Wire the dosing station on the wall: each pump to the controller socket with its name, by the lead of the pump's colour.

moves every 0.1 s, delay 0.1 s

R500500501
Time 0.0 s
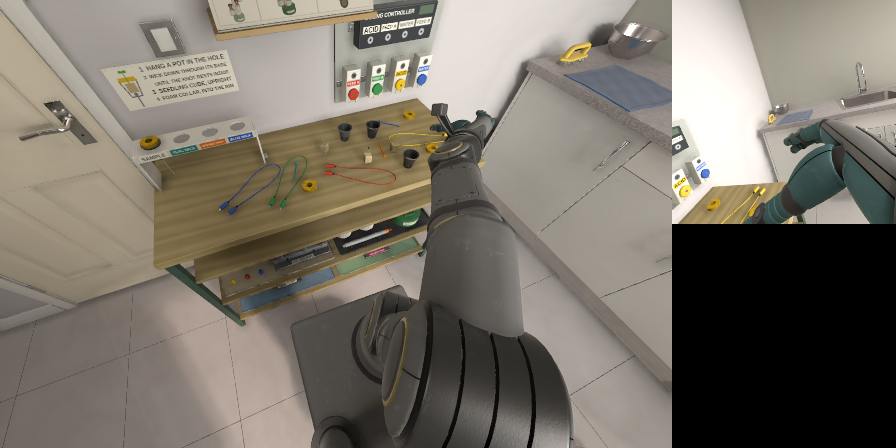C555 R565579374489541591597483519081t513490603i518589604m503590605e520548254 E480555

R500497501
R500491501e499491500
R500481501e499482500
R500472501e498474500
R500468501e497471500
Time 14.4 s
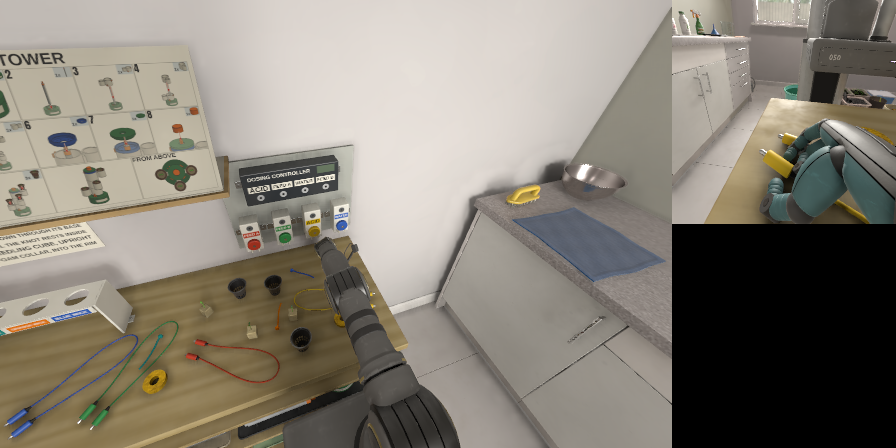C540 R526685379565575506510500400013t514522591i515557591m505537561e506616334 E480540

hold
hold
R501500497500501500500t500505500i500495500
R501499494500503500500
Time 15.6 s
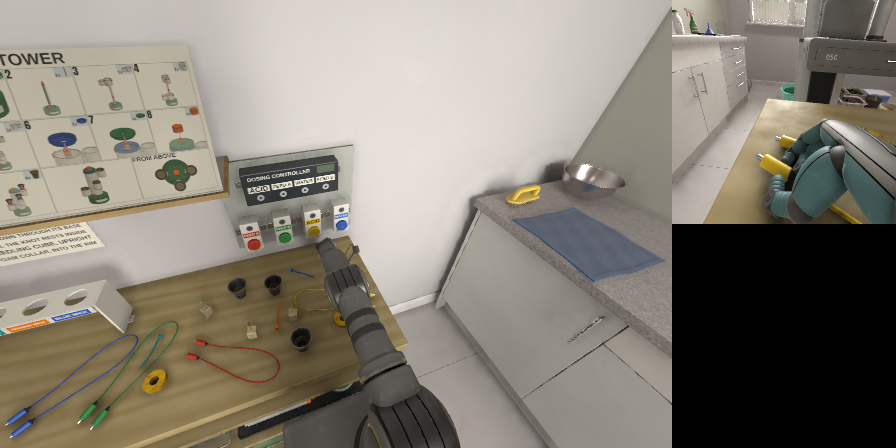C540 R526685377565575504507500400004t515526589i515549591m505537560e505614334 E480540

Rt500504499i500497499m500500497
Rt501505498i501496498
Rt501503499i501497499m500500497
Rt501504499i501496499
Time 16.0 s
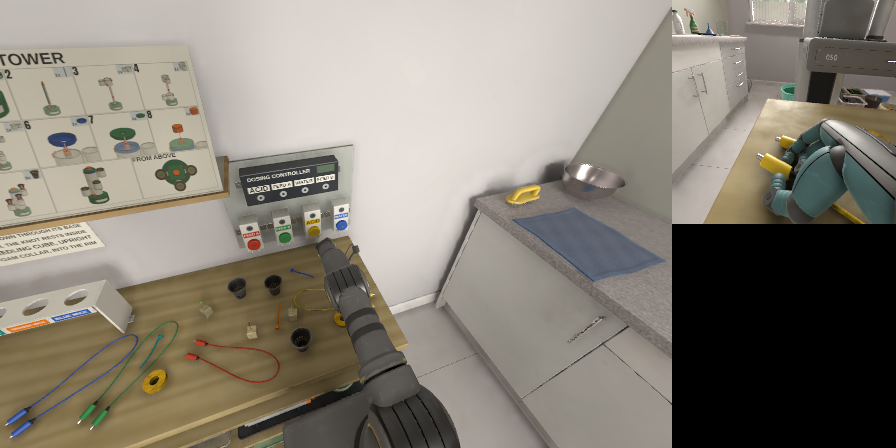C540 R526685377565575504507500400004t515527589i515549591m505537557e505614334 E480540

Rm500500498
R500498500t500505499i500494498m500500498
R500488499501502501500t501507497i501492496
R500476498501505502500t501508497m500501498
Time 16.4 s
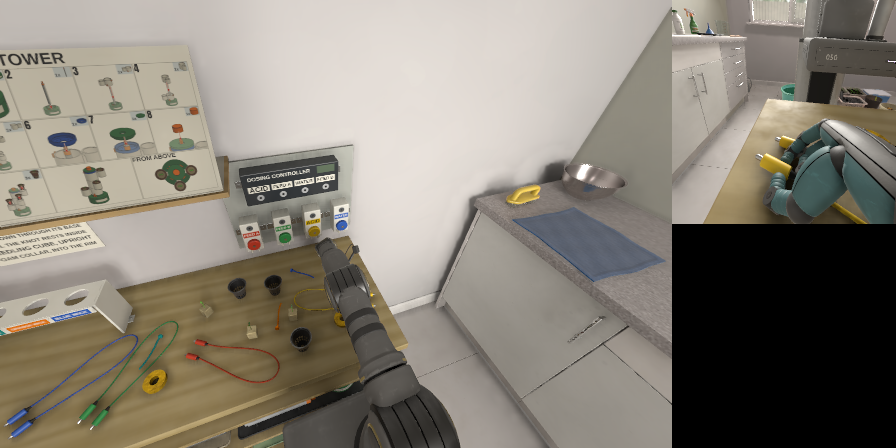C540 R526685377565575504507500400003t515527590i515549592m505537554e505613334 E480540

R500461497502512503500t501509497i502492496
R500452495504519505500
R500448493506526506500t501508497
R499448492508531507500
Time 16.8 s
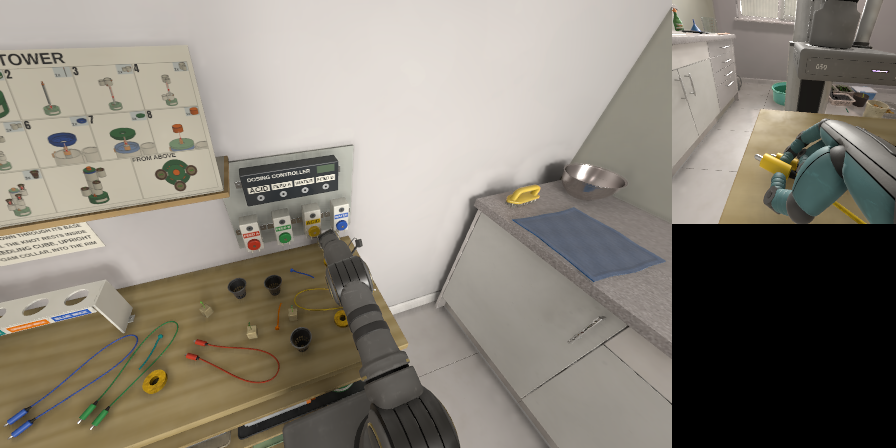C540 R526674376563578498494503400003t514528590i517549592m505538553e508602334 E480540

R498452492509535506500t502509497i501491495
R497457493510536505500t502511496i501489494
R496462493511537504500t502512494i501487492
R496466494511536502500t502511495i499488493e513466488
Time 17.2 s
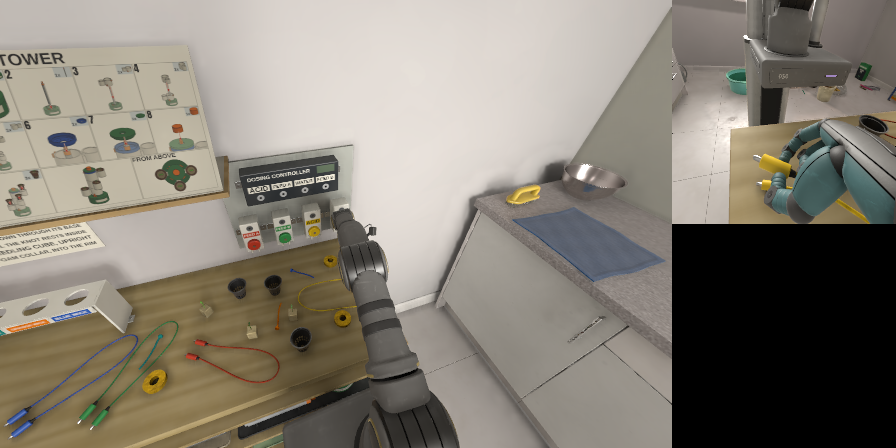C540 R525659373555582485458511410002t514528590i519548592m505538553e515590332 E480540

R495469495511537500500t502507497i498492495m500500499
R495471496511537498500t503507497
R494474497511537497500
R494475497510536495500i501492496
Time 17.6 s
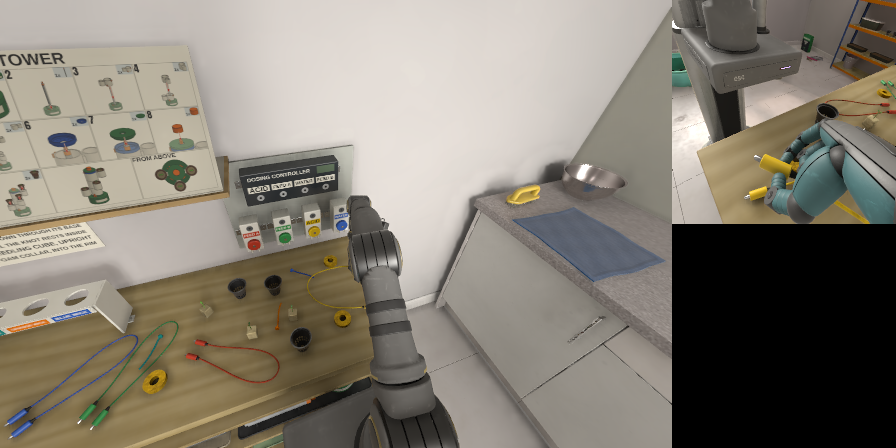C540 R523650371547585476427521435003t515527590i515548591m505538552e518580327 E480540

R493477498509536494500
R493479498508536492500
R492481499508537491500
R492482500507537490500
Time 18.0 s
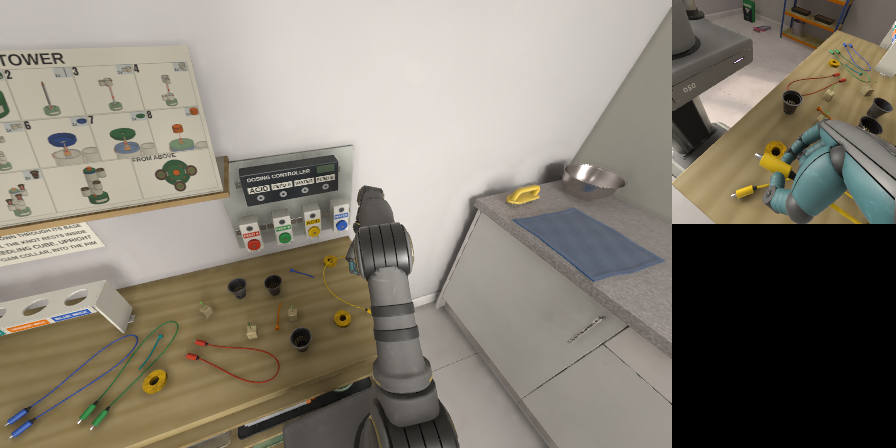C540 R520643370542585467410532470003t516527590i515548592m505538552e519572321 E480540

R492483500505537490500
R491484501504536489500
R491486502502536489500
R491487502501536488500
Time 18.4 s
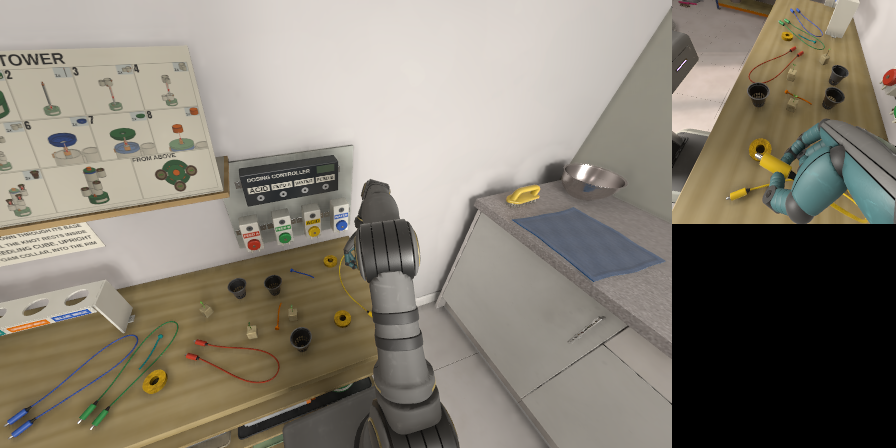C540 R517638370536582456410544508003t516527590i515548592m505538552e518566316 E480540

R490488503500536488500
R490489503498536488500
R490490505497536488500e489498495
R491491505496535489500
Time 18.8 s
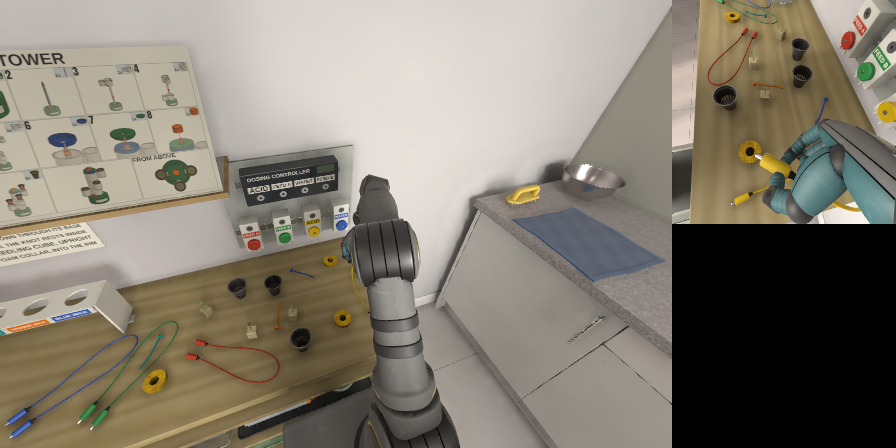C540 R514634370527578444426554540003t516527590i515548592m505538552e515564313 E480540

R493494504497526492500
hold
R499498501499506498500
hold
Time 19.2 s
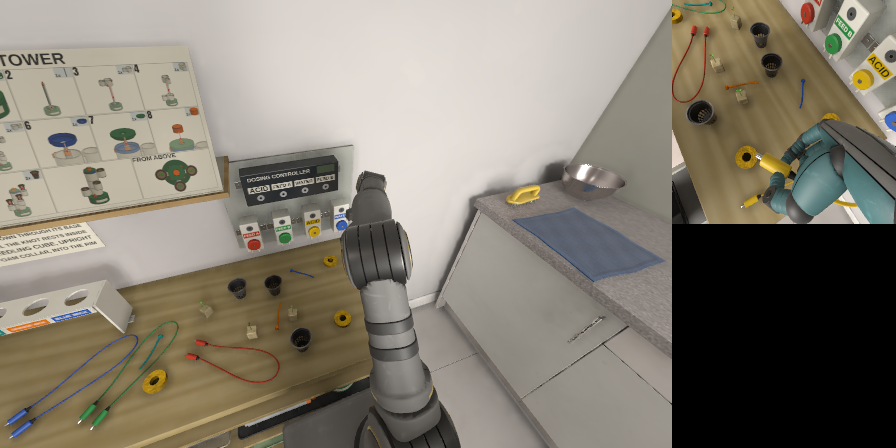C540 R512632371517574435444561556003t516527590i515548592m505538552e513564313 E480540

hold
R500500500
hold
hold
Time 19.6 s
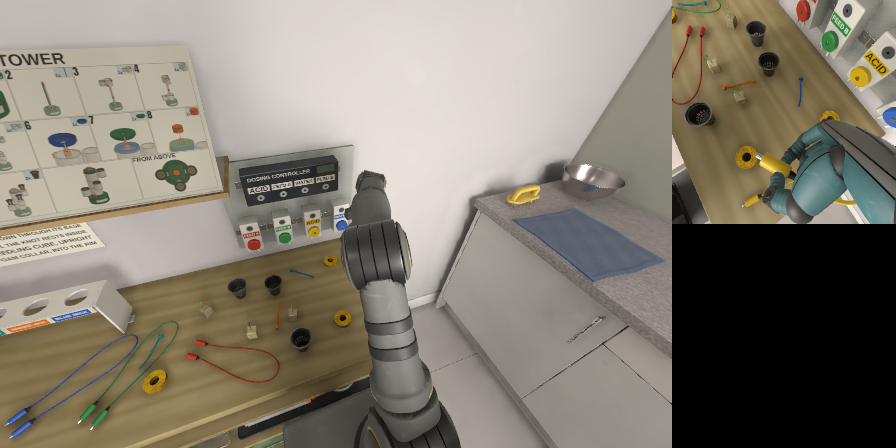C540 R512632371517574435445562556003t516527590i515548592m505538552e513564313 E480540

R497499502498508498500
R494497503495519495500
R491495505493528493500
R490494507491533492500
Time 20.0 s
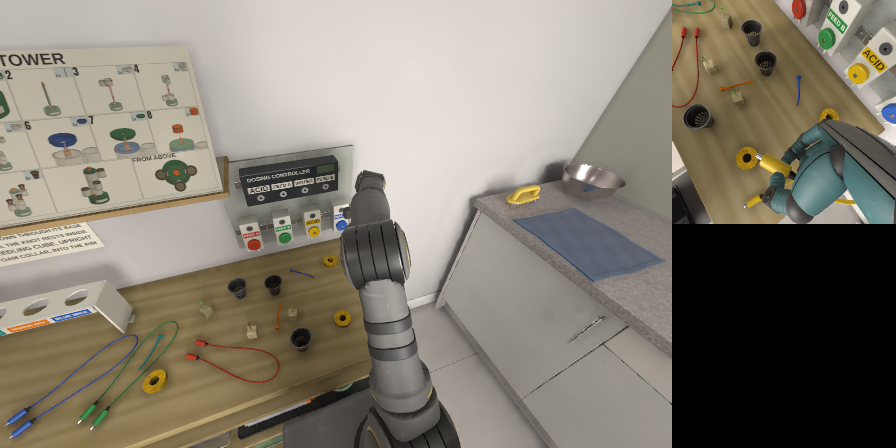C540 R510632371512572431452565559003t516527590i515548592m505538552e512565313 E480540

R489495508490535492500
R489496509489536493500
R489497509488536495500
R489497509487536496500
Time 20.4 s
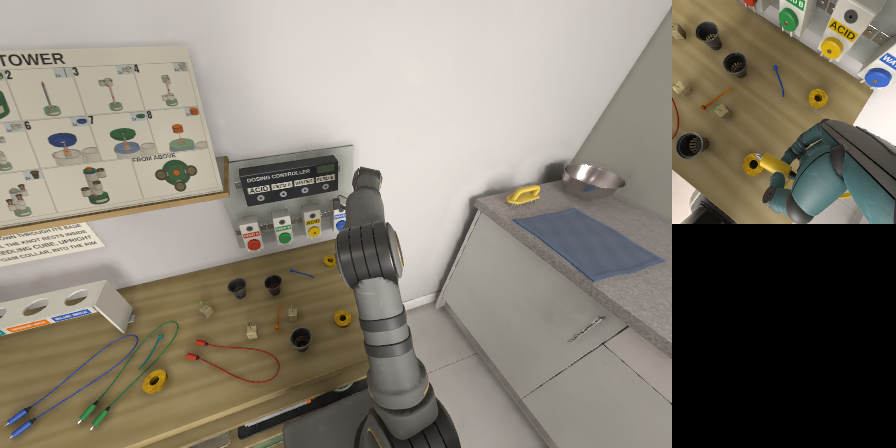C540 R506630373490564423481574564003t516527590i515548592m505538552e511568316 E480540

R489498510486536498500t500508497i502491495m500500501
R488498511486536499500
R488499512486536501500
R488500513486536502500
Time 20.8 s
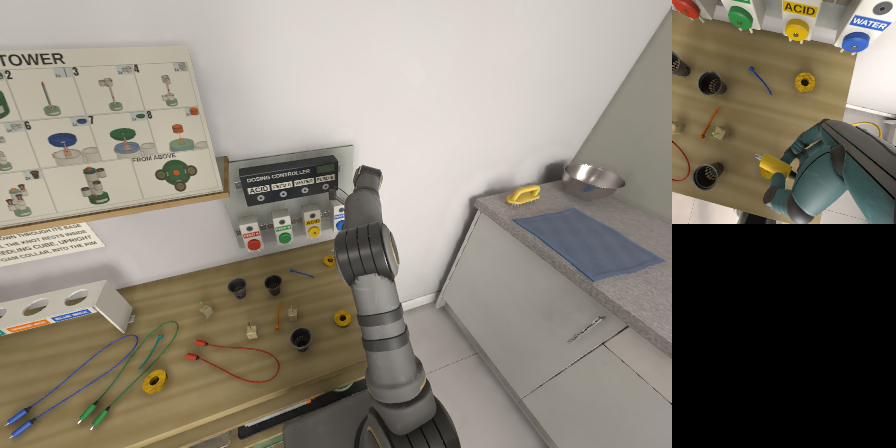C540 R501629376462553424507583555003t514527590i516548592m505538553e511572320 E480540

R488501514486536503500t502509497i501490494
R488502514487535505500t502508497i501491494
R487502515487535506500t502510496i502490493e502506505
R487503516488536508500t502512495i502488493e501504503
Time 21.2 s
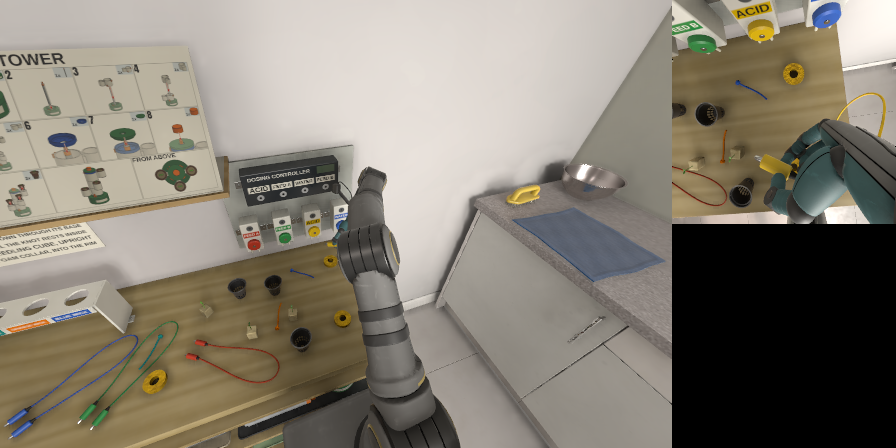C540 R496629381433541438521591536003t515527590i515548591m505538553e513574322 E480540

R487503518489536509500t502513494i503488492
R486504519490536511500t502509497i501491495m500500499
R486505521491535512500t502510496i500490494
R486506522492535513500t503512495i503489493
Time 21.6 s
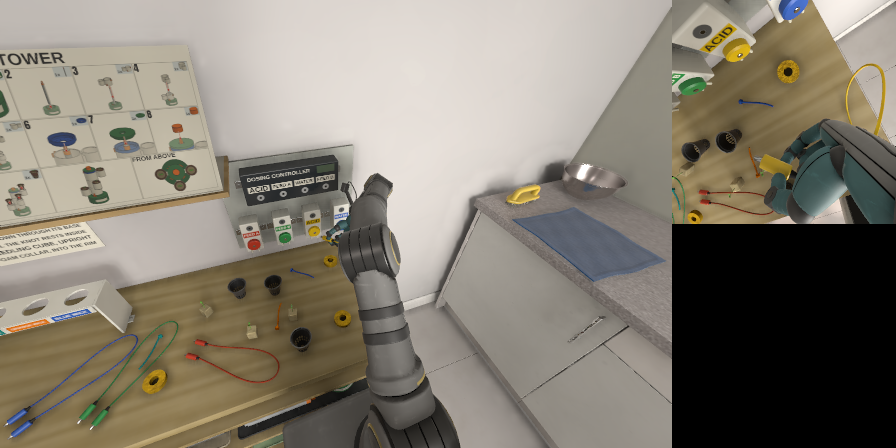C540 R491629387411527464522596516003t514527590i515548591m505538552e513574322 E480540

R486508525493535513500t503514493i503487492
R485510528495536514500t503516492i503486491
R484512532497534514500t503517491i504484490m500500501
R484514535498532513500i504484489
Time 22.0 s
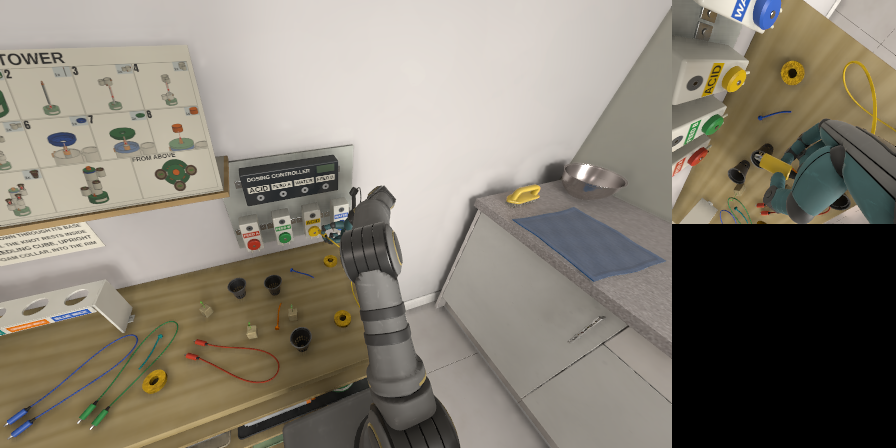C540 R486631396401511498511599503002t515528590i516548591m505538552e513573322 E480540

R486515535499526510500
R488515532500519507500
R492512524500511504500
hold
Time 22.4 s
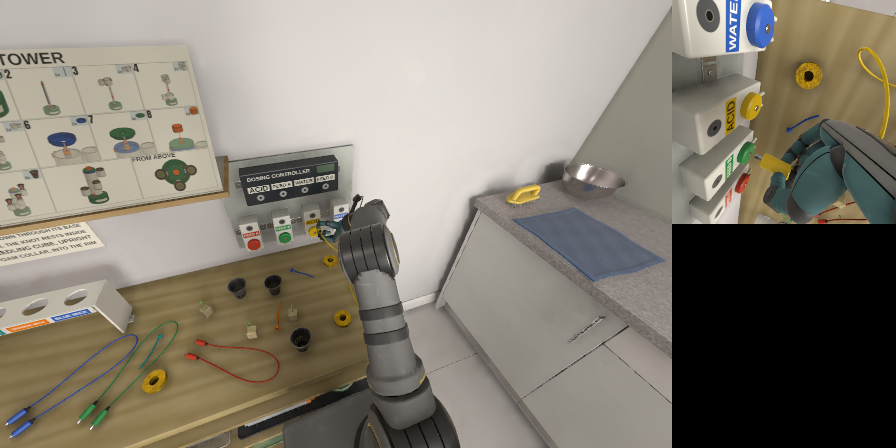C540 R482636408403501525501600500002t515528590i515548591m505538553e513576324 E480540

Rt502514493i503486491
Rt501510496i502490495m500500499
Rt501507497i501493496
R500500500
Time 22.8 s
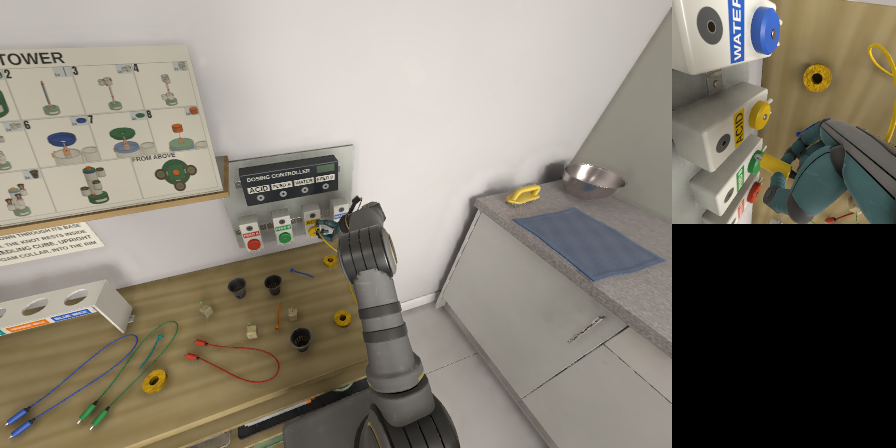C540 R481637410404500528500600500003t515528590i516548591m505538552e512577325 E480540

hold
hold
R499499506
R497499514501499500500
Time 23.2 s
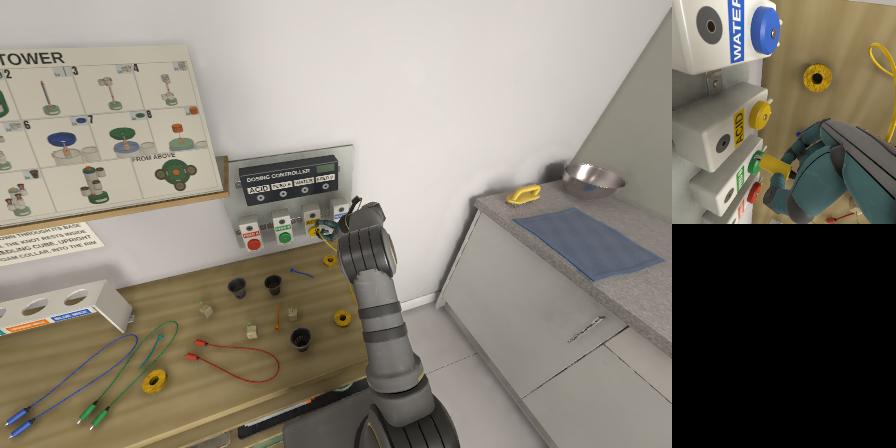C540 R481637411404500528500600500003t515527590i515548591m505538552e512578325 E480540

R495499521501498500500
R494498523
R495499520t502508497i502492496m500500501
R496499515t502510496i502490495
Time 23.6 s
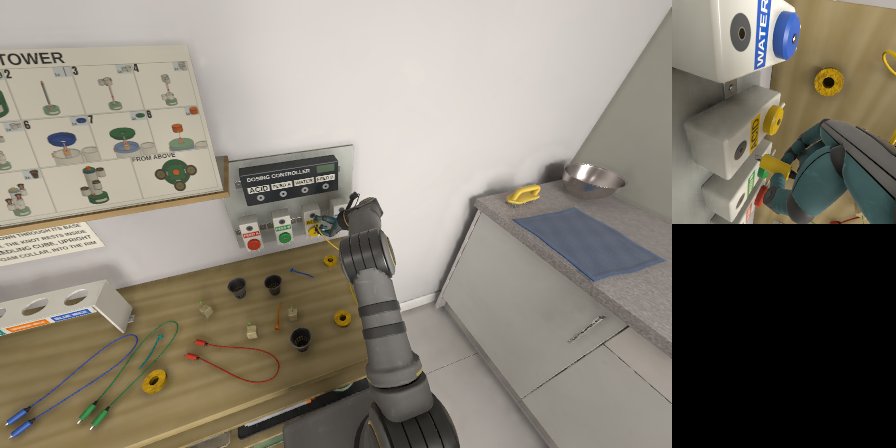C540 R479636417403500526500600501003t515527590i515548591m505538552e513584329 E480540

R497499510t501508497i501492496
R498499507
R499499506
R499499505
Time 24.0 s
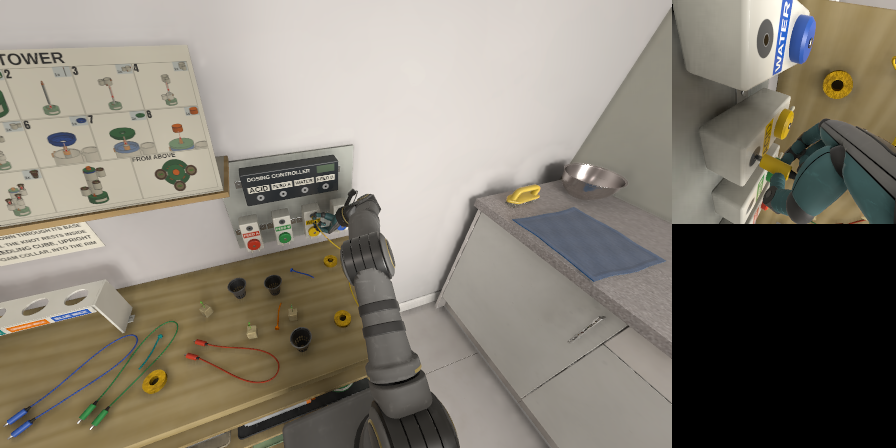C540 R478636420403500526500600501003t515527590i515548591m505538553e514587330 E480540

hold
Rt502509496i502491495
Rt502511495i502489493
Rt503513494i503488492
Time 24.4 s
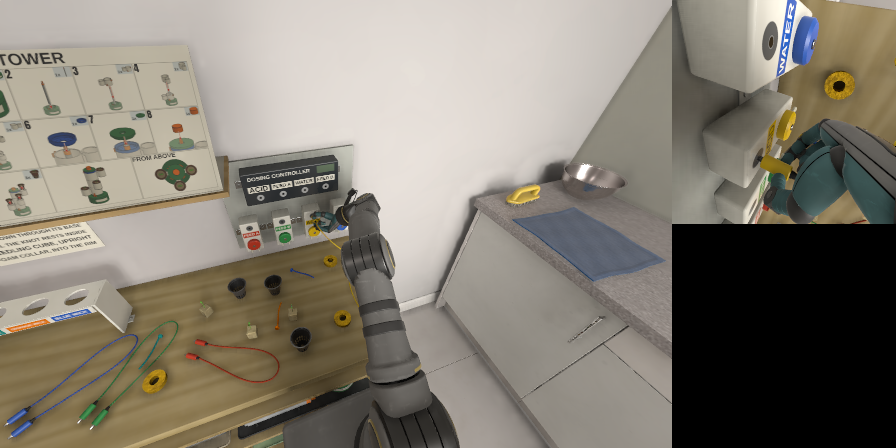C540 R478636420403500526500600500003t515527590i517548591m505538553e514587331 E480540

Rt503515493i502486491
Rt503516492i502484489
Rt503517491
hold
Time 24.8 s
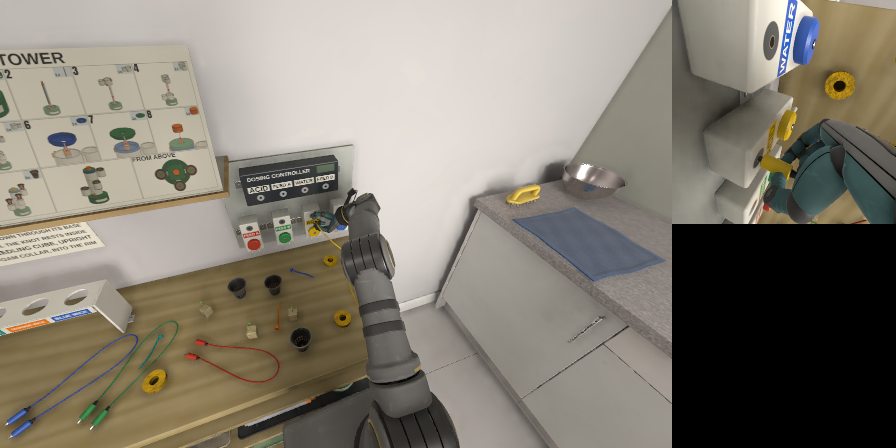C540 R478636420403500526500600501002t515528590i515548591m505538553e514587331 E480540

Ri504484489
R499500503t503519489i504482487
R499500505
R498500507
R498499508
R497499509
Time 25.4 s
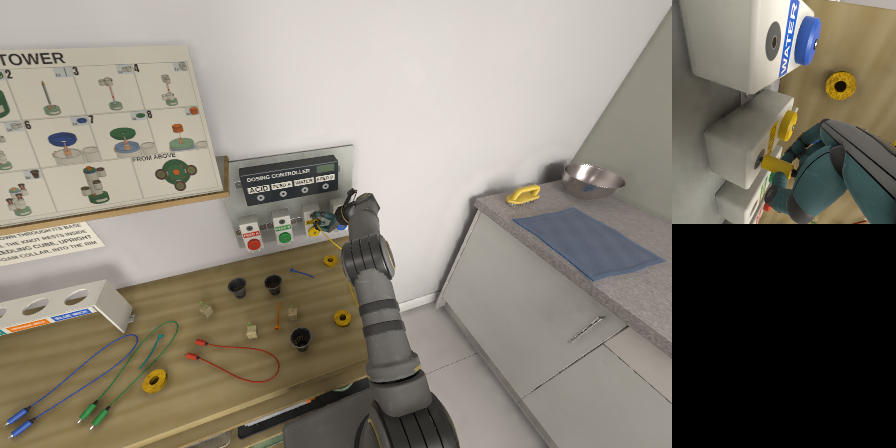C540 R478637421403500526500600500001t514529589i516548591m505538553e514589332 E480540

R497499509
R498499508
hold
R499499505
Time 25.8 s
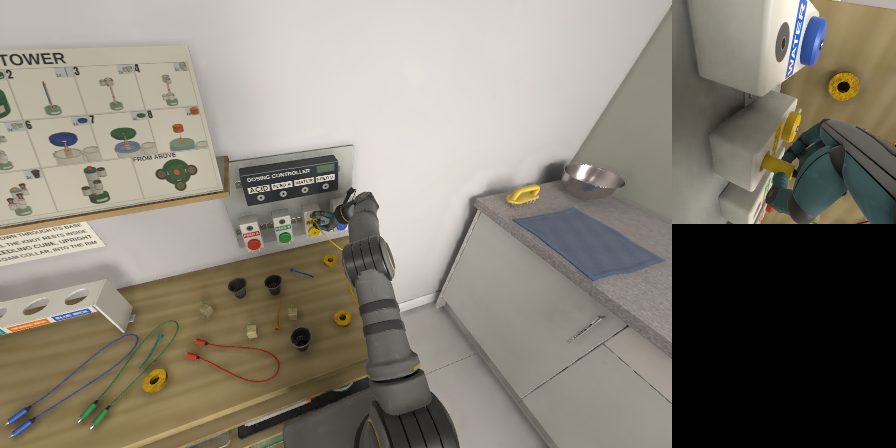C540 R477637423403500526500600500001t513529589i515548591m505538553e515591333 E480540

R500499502
R501499499
R502499498
R502499498
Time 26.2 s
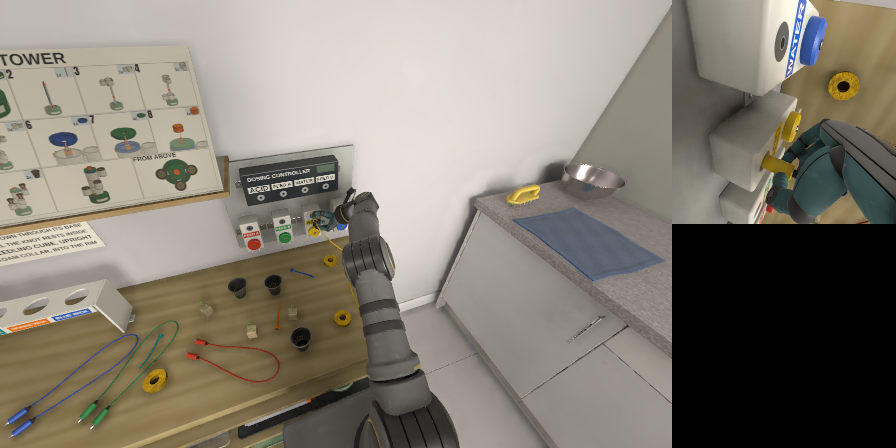C540 R477637422403500526500600500001t514529589i516548591m505538553e515589332 E480540

hold
hold
hold
hold
R501500500t501513493i502487492
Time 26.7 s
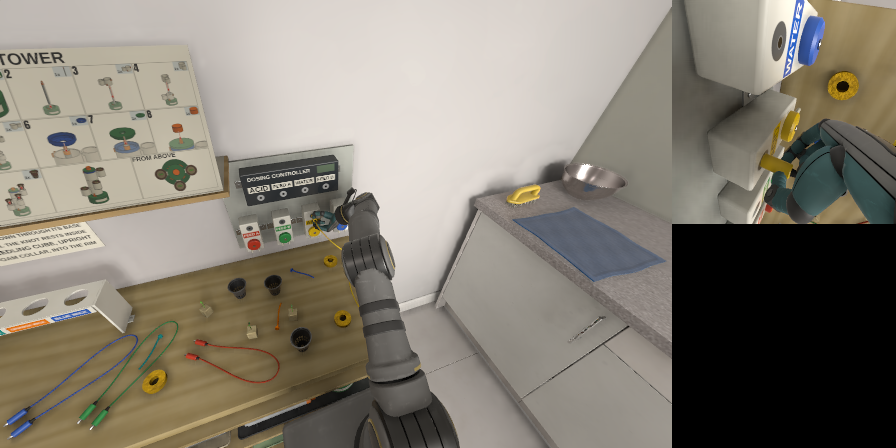C540 R478636421403500526500600501001t515529589i516548591m505538553e515589331 E480540

R500500500t500503499i500496499
Rt500499500i499500500
Rt500499500i499501500
R499500501500499500500t500499499i500501499
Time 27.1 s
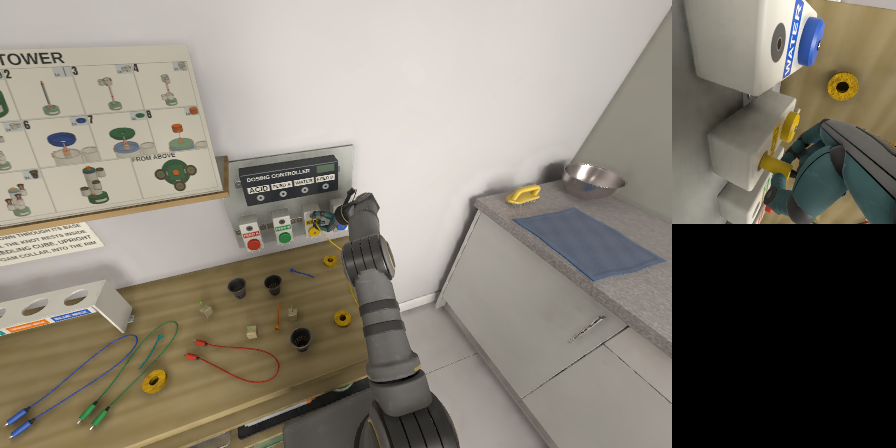C540 R478637421403500526500600501004t514527590i515550592m505538553e514589331 E480540

R501500500t500498500i500502499
R507500498t500493500i500508499m500499502e499500500
R514499495t500490502i499510500m500500505
R520499489t500494501i499507501m500500505
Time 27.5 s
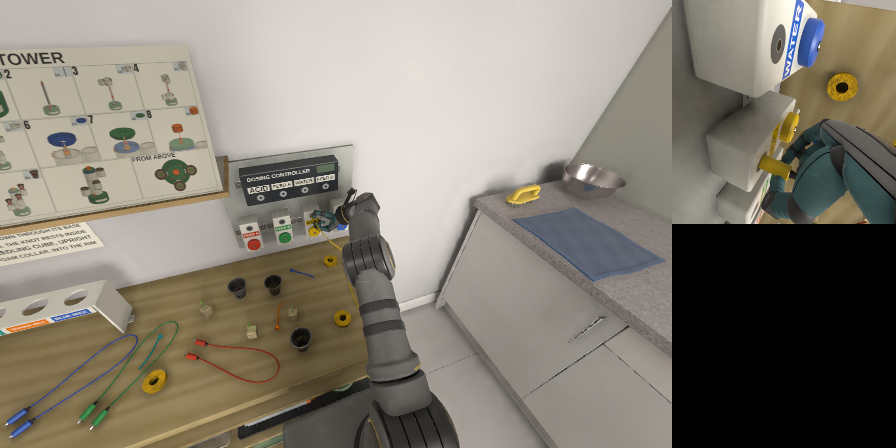C540 R479637421403500525500600501014t514520590i515557591m505537555e515589331 E480540

R524499484t500499500i499502500m500500505
R523499482m500500504
R519499483m500499504
R512500488t500501500
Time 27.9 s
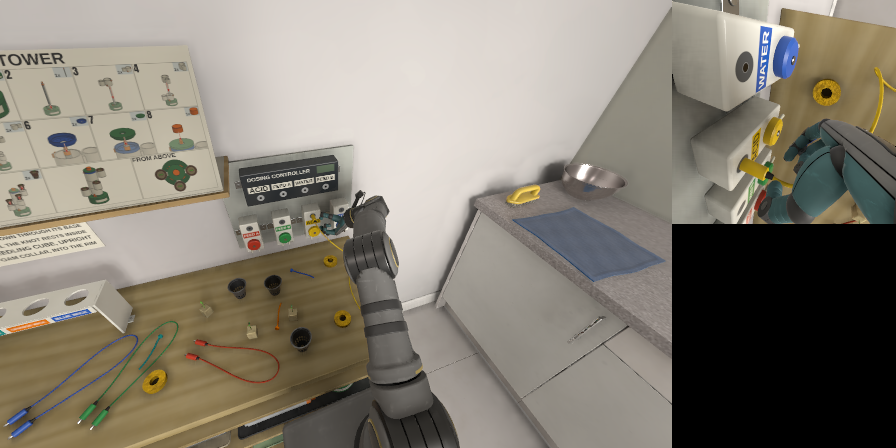C540 R486637416403500525500600501016t514519590i514559591m505537561e515584329 E480540

hold
R503500498
hold
hold
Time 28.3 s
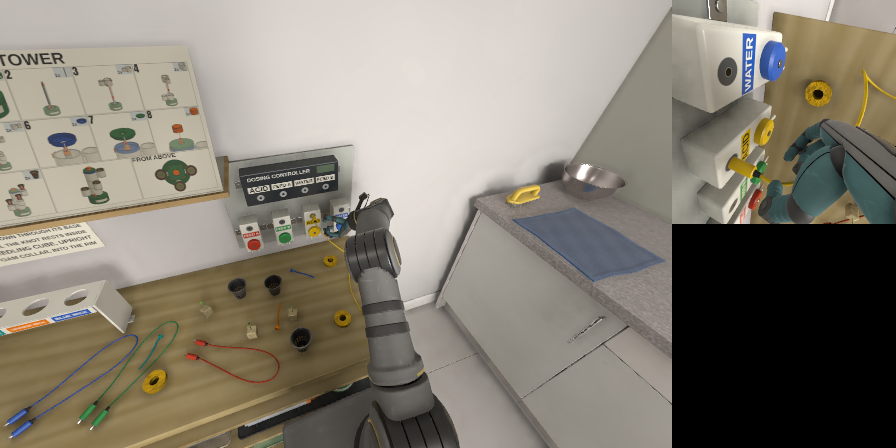C540 R487637415403500525500600501015t514520590i514559591m505536562e516582328 E480540

hold
R508500488
R516500477500499500500
R525498465502494499500
R528497460504487496500
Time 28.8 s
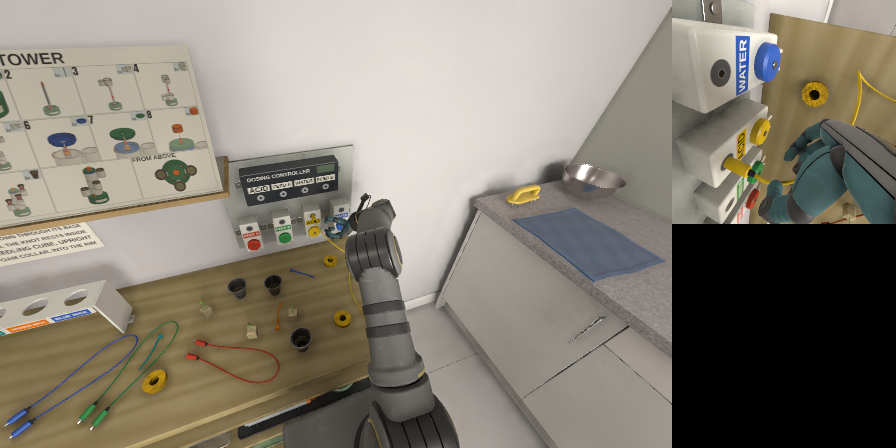C540 R490637411403500525500600501015t514520590i514559591m505536562e517578326 E480540

R524496466507479494500
R518495475510472492500e505503503
R512494483511468491500
R510494487511467490500
